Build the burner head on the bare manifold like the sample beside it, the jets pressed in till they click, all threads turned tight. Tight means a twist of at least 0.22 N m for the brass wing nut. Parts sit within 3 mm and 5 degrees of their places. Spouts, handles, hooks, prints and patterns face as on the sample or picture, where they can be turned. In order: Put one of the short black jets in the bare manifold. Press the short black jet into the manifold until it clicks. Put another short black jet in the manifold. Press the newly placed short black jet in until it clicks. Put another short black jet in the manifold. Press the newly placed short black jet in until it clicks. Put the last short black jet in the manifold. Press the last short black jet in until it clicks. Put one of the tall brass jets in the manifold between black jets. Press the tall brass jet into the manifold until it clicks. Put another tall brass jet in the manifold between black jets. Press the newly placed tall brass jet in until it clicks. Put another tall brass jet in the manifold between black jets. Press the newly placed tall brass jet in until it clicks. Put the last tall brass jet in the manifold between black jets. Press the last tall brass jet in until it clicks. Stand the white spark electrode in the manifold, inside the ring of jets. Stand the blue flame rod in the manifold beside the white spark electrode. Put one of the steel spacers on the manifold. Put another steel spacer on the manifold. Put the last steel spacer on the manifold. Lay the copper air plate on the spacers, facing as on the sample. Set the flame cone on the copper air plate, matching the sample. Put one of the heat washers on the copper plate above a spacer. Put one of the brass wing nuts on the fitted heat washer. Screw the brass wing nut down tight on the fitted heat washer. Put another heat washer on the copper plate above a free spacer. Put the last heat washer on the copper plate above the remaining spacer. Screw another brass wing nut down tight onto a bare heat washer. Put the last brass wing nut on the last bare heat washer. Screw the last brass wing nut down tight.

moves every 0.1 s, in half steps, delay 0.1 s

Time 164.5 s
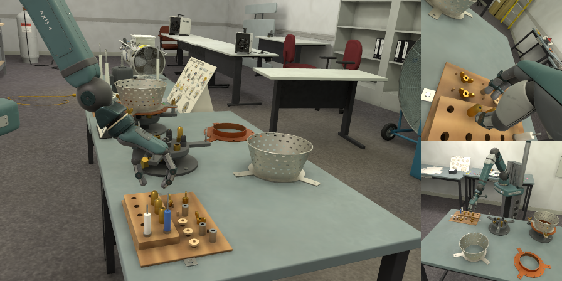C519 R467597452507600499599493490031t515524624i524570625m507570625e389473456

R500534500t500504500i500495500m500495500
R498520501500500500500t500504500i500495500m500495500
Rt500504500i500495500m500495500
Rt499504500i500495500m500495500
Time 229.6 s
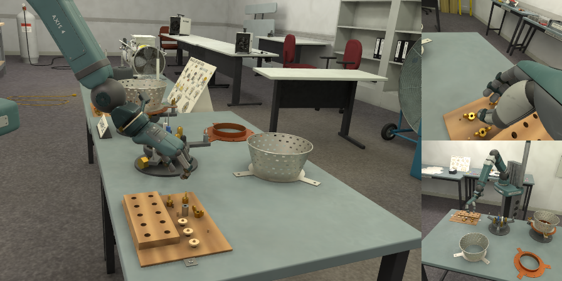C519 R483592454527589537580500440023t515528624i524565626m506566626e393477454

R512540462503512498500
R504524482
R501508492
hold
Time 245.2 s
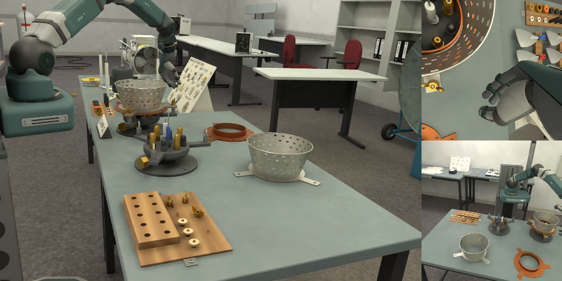C519 R465574645562578487434560545013t515533624i524561625m506561625e412486569

R547512456486466501500
R549512452487466502500
R549510449485466503500
R551508448486466505500
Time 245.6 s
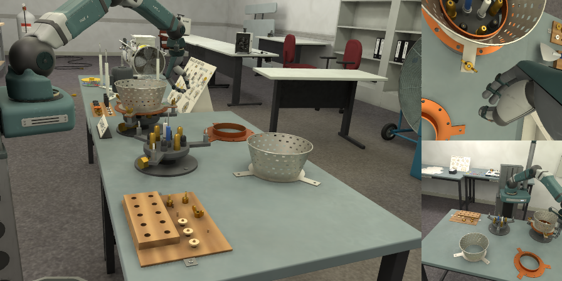C519 R475576635563577494425563520013t515533624i524561625m506561625e418488567

R554506445488466507500
R556506441486466508500
R557506439487466509500
R558510437490466510500
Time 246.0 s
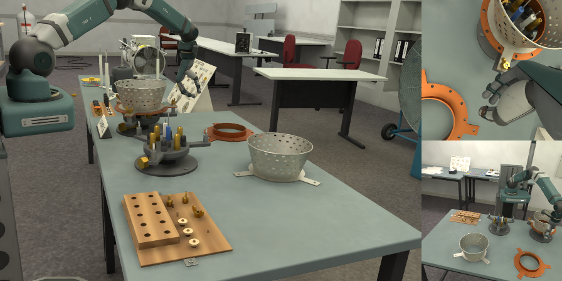C519 R487578623559581503419559493013t515533624i524561625m506561625e425490564

R560514436491468512500
R563526437492468513500
R562542439493468515500
R553562451495474514500
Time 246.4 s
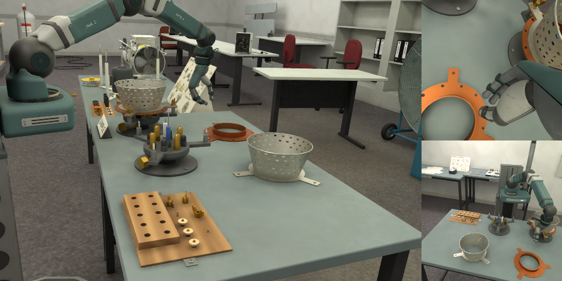C519 R500584610549587511419550470013t515533624i524561625m506561625e434496560

R540578463497480510500
R522574479499488506500
R508556491
R500528500
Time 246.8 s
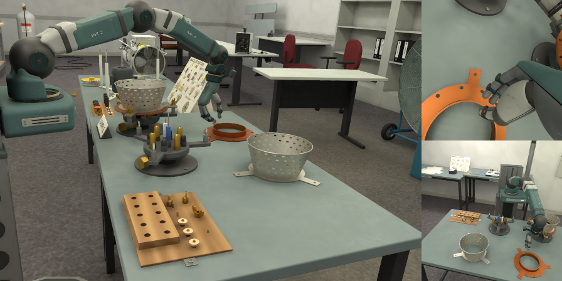C519 R506598604543589515419545462013t515533624i524561625m506561625e440507559

hold
hold
hold
hold
R497512510500498500500
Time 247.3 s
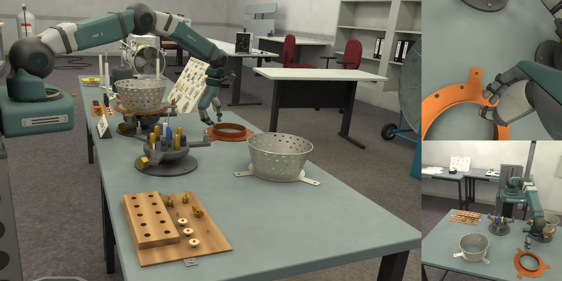C519 R506600605543589515419545462013t515533624i524561625m506561625e440507559

R496526518500496500500
R496536515
R499538508
R500532503
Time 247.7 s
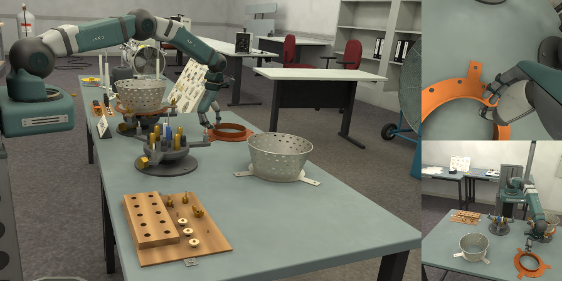C519 R505606608543589515420545460013t515533624i524561625m506561625e441513562

R501522502
R500512500
hold
hold
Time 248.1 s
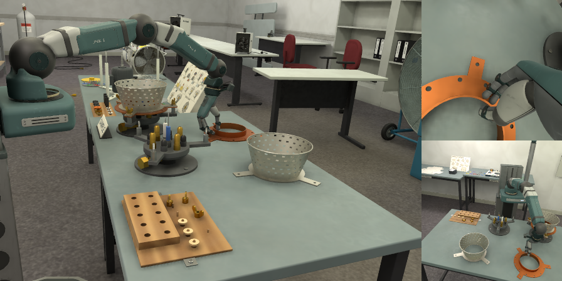C519 R505609608543589515420545460013t515533624i524561625m506561625e441515562

hold
Rt500504500i500495500m500495500
hold
Ri500494500m500495500
Rt500503501i500494500m500494500
Rt500503501i500494500m500500499
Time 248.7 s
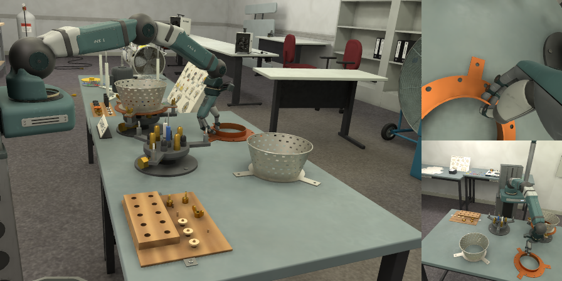C519 R505609608543589515420545460005t515537624i524555626m507557626e441515562

Rt500504500m500501499
Rt501510496i498494497m499494497
Rt504530485i495485492m498483492
Rt505538478i494480490m498480490
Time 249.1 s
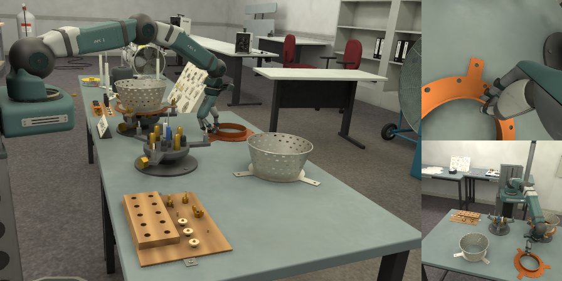C519 R505609608543589515420545460000t515539624i524552626m506554625e441515562

Ri496483491
R500492500t506538478
R498482501i496485492
R498460501t508540476m497480488
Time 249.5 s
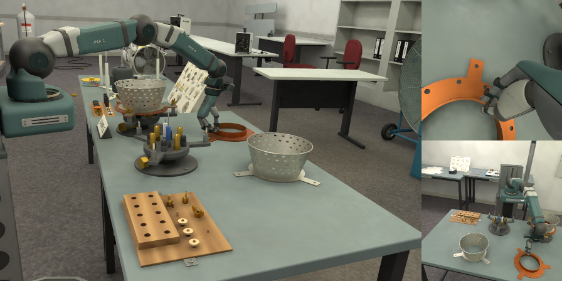C519 R505609608542589515420544460000t514539624i524548624m507553625e441515562

R496434498500502497500t509544471i494483491m497478486
R488424494501512494500t511547467i494480489m497476484
R476434491501524492500t511549464i494479488m497475483
R466450488500534490500
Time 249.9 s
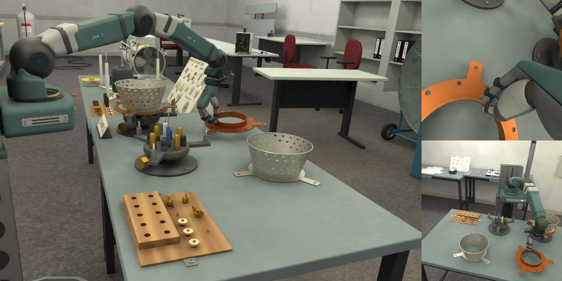C519 R503596607545589512418546465000t514540624i524549624m506553625e438503560

R465466486500536490500t511547465m497475482
R468476487502538489500
R471480487503538490500
R472482486501538492500
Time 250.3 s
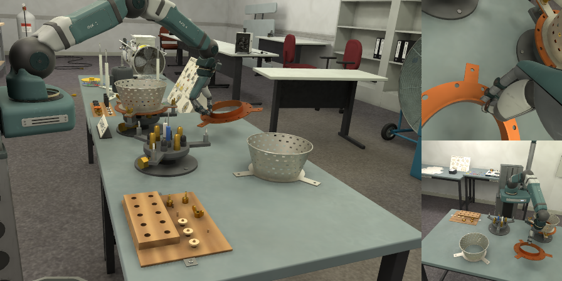C519 R497590603552585499415552488000t514541623i523549624m507553625e432491557

R475486486501538492500
R476488488504538492500
R479488488504538492500
R482488489504536492500
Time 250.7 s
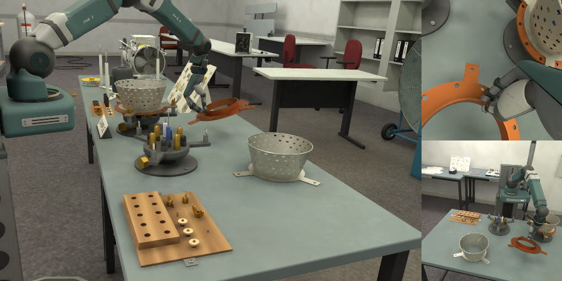C519 R491587600555582485419557512000t514541623i523549624m507553625e429485555

R483486487504538492500m497474481
R483486487502538493500
R486486488504538495500
R491486487505536494500
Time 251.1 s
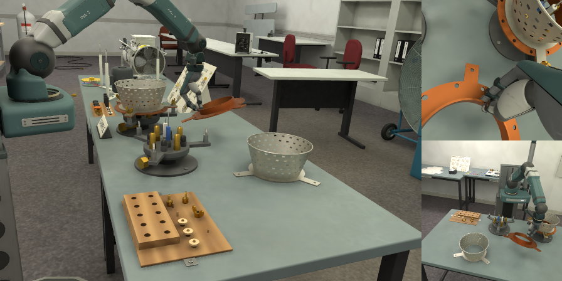C519 R488585596552580471428560536000t514541623i523549625m506553625e426480553

R492486486505536494500
R494486485505538494500
R495486484504538495500
R498484484504538495500
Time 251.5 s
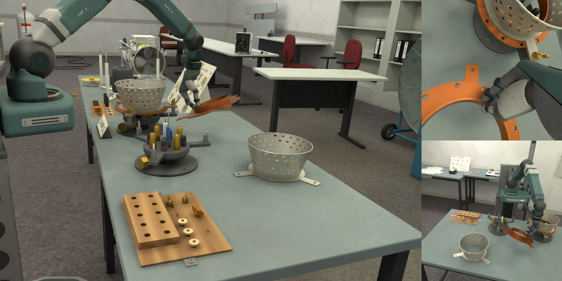C519 R486583593547580462441560554000t514541623i523549625m506553625e425477550

R500484483504538495500
R501484482505538496500
R502484479505538496500
R503484478505538496500
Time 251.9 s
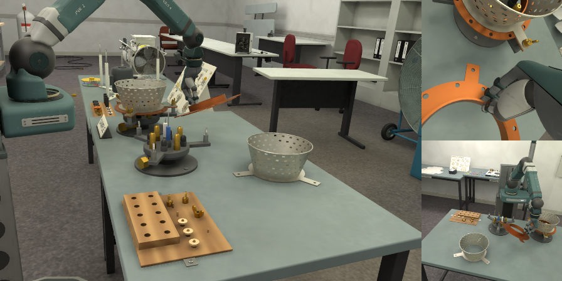C519 R486580590536580453461559570000t514541623i523549625m506553625e423474547

R505482476505538496500t512547466m497473481
R507482475505536496500
R507482472505536496500
R507482470505538496500
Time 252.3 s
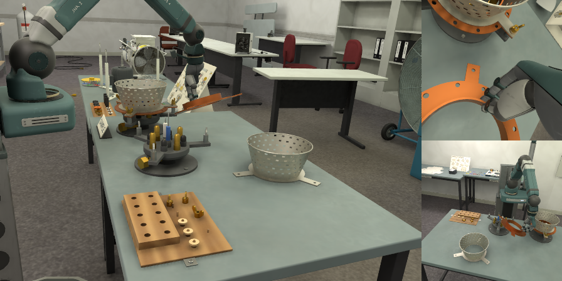C519 R486576584522582447486556582000t514541623i523549625m506552625e422470542

R507482470503538498500
R509482468503538498500
R511482467503538498500
R510482463503538498500
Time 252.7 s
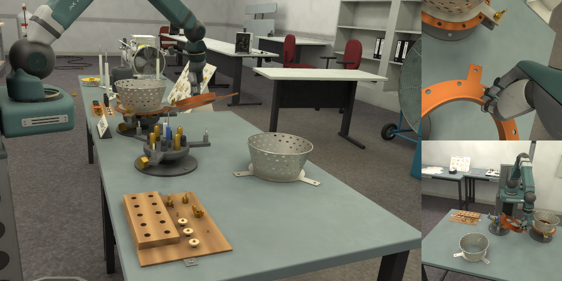C519 R487573578508585447511552585000t515541623i523550625m506552625e421467538

R509482461503538498500
R509482461505536496500
R509484458504536499500
R510482456504538499500
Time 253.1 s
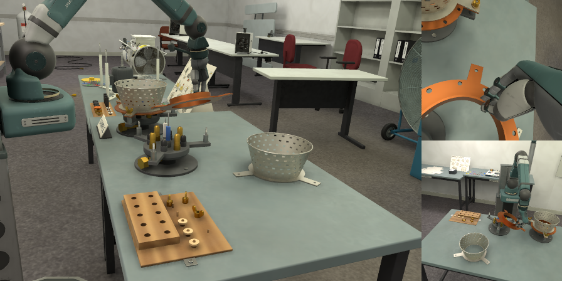C519 R488570571495587452535547581000t515541624i523550625m506552624e419464532

R508482454504538499500
R507482455506538498500
R506484454504538499500
R504486462503528500500
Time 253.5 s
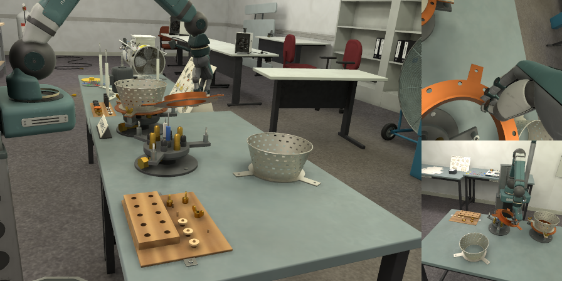C519 R489567563483590460557542570000t515541624i523550625m506552624e416461527

R503492478500514500500
Rm497474480
hold
hold
